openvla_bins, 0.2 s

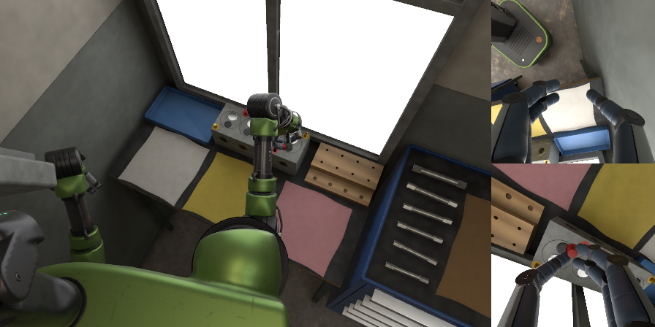R 124 -67 1223, 1 43 90, -99 13 -5, 4, tips 0 -13 145, 12 12 147, -12 6 146. L -485 52 1166, 7 44 90, -69 -63 36, 40, tips 0 29 146, 12 -28 147, -12 -28 147. Base. Camera 1247, -7 -44 -90

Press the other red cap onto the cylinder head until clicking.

119 127 138 129 128 127 0 128 128 128 128 128 128 128 128 128 128 128 128 128 128 128 81 128 128 128 128 128 128 128 128 128 128 128 128
